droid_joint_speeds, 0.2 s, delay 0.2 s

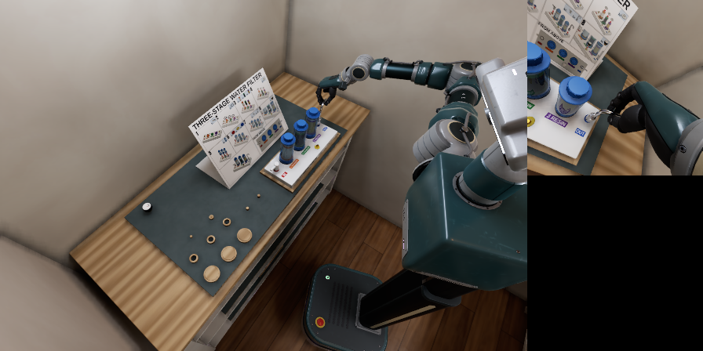R joints 101 111 -114 95 82 -40 6, 360 -608 168, 0 2 -100, 95 -32 0, 5, tips 14 38 124, 24 57 126, 6 59 125, -10 43 56, -22 42 51. Torso joints 768. Base. Camera 338 348 954, 17 -54 -82, -96 -29 0

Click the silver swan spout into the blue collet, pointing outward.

[0.00, 0.00, 0.00, 0.00, 0.00, 0.00, 0.00, 0.89, 0.001, -0.014, 0.001, 0.001, 0.010, 0.001, 0.000, 0.010, 0.000, 0.000, 0.000, 0.000, 0.000, 0.000, 0.000, 0.000, 0.000, 0.000, 0.00]
